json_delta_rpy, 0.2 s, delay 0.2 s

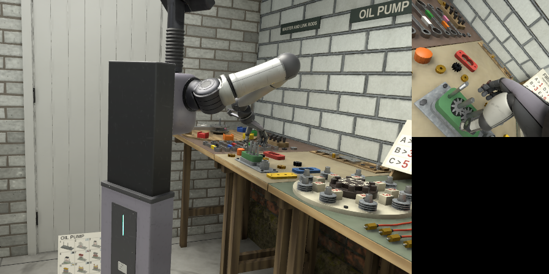R 433 -135 940, 3 5 -100, 87 -49 0, 63, tips 13 1 105, 18 77 105, 4 77 105, -10 77 102. Base. Camera -897 -892 1203, 78 60 -16, 62 -79 6

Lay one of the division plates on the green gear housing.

{"arm": {"position": {"x": 27.3, "y": -38.3, "z": -0.7}, "rotation": {"roll": -0.3, "pitch": 0.4, "yaw": -1.3}}}
